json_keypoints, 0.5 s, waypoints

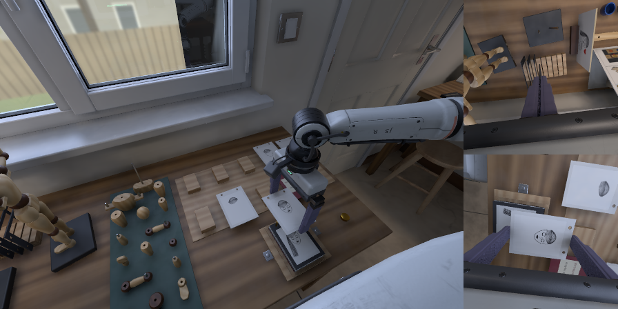R 343 -280 91, -7 0 -100, 100 3 -7, 123. L 538 462 239, 12 1 -99, -6 100 0, 2. Base. Camera 146 -31 570, 66 -27 -70, -38 -92 0
{"right": {"points": [351.2, -280.3, 210.5, 271.2, -282.1, 95.9, 414.1, -278.4, 85.7]}, "left": {"points": [523.3, 460.5, 358.4, 537.1, 472.6, 239.3, 538.4, 450.9, 239.2]}, "base": [0.0, 0.0, 0.000]}

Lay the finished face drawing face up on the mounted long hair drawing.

{"right": {"points": [294.4, -276.6, 205.5, 209.9, -278.9, 95.4, 348.1, -275.4, 77.5]}, "left": {"points": [489.4, 433.8, 500.1, 516.9, 444.6, 383.4, 513.5, 424.9, 382.4]}, "base": [-0.2, 0.0, 0.000]}
